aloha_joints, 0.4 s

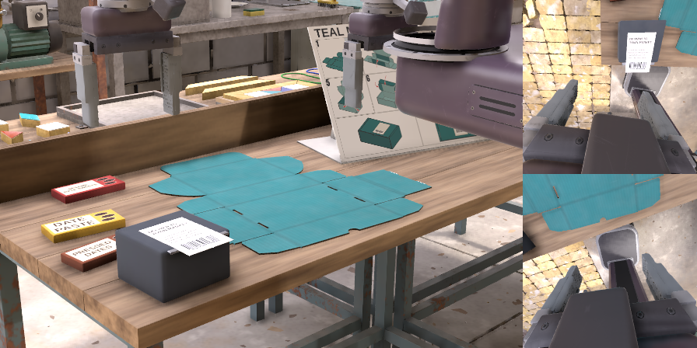R joints -37 26 23 105 0 26 37, 350 32 234, 0 0 -100, 0 -100 0, 94. L joints 44 16 31 99 0 34 -44, 324 443 270, 0 0 -100, 0 -100 0, 94. Torso joints 861. Base. Camera -553 799 493, 81 -50 -31, -52 -85 0
[0.768, 0.280, 0.542, 1.726, 0.000, 0.595, -0.768, 1.00, -0.652, 0.454, 0.395, 1.836, -0.001, 0.458, 0.653, 1.00, 0.861, 0.000, 0.000, 0.000]

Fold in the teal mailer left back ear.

[0.773, 0.265, 0.546, 1.740, 0.003, 0.589, -0.776, 1.00, -0.655, 0.441, 0.399, 1.852, -0.003, 0.448, 0.658, 1.00, 0.861, 0.078, 0.020, 0.061]
